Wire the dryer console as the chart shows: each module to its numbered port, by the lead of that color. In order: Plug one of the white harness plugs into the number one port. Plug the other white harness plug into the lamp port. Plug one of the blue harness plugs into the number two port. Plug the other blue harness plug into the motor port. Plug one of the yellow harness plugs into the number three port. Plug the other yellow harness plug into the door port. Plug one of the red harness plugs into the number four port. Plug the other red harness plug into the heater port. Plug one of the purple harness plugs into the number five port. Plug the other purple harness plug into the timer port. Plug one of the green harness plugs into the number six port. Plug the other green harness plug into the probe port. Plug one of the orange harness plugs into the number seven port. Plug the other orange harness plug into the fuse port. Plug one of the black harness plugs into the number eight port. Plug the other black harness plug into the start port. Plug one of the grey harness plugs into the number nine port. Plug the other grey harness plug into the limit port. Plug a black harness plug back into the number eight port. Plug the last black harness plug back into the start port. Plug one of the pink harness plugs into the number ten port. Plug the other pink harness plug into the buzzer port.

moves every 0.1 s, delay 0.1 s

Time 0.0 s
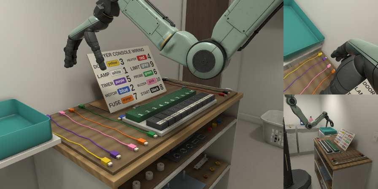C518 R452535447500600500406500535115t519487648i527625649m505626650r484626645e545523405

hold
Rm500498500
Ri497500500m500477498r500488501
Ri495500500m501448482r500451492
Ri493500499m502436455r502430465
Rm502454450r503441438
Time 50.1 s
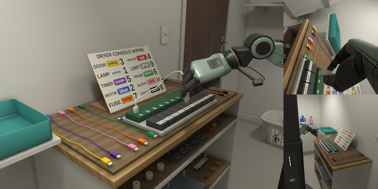C518 R538557441455574549416482449003t520541648i521571649m508554576r486552567e671539424

R474496520508485507500
R477513518508485504500
R480528515506487502500
R483537512503490500500
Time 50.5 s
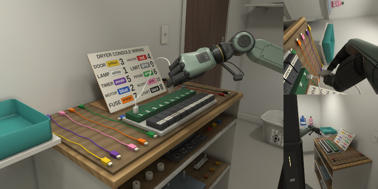C518 R526554450438564545431482430003t520541648i521571649m508554576r486552567e661540425

R488538508501493498500
R492533505500496497500
R495525503500498496500
R497518502499499496500
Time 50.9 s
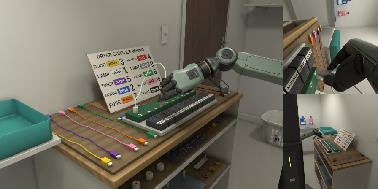C518 R520570454434564540439485422003t520541648i521571649m508554576r486552567e654539428

R498511501
R499506500
R500503499500500499500
R501500500
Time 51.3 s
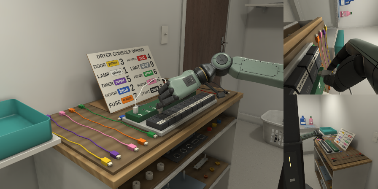C518 R519576455436566539439487422003t520541648i521571649m508554576r486552567e652539429

hold
hold
hold
hold
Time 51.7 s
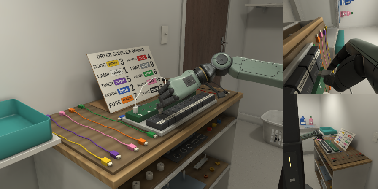C518 R519576455436567539439487422003t520541648i521571649m508554576r486552567e652539429

R500500499
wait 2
R501500500
hold
R501502500501501501500
